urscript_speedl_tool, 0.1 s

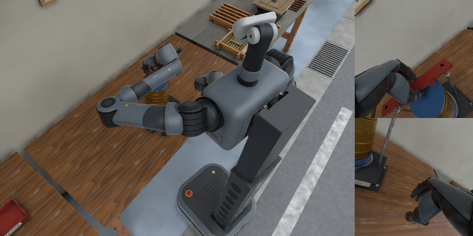R 140 1164 1021, 2 100 1, -44 0 90, 39, tips 17 19 124, 26 74 125, 6 75 125, -15 75 121. L -108 933 941, 1 100 2, 76 1 -65, 22, tips 17 -27 123, 25 -65 125, 6 -65 124, -14 -65 121. Base. Camera 1274, 0 82 58, 100 0 0

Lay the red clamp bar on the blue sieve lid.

speedl(in_tool([0.000, 0.000, 0.000, 0.00, 0.00, 0.00]), a=5) # right
rq_move(151) # right
set_thumb([0.000, 0.000, 0.000]) # right
set_index([0.000, 0.000, 0.000]) # right
set_middle([0.000, 0.000, 0.000]) # right
set_ring([0.000, 0.000, 0.000]) # right
speedl(in_tool([0.006, -0.004, 0.009, 0.00, 0.00, 0.00]), a=5) # left
rq_move(237) # left
set_thumb([0.000, 0.000, 0.000]) # left
set_index([0.000, 0.000, 0.000]) # left
set_middle([0.000, 0.000, 0.000]) # left
set_ring([0.000, 0.000, 0.000]) # left
set_base([0.000, 0.000, 0.00])
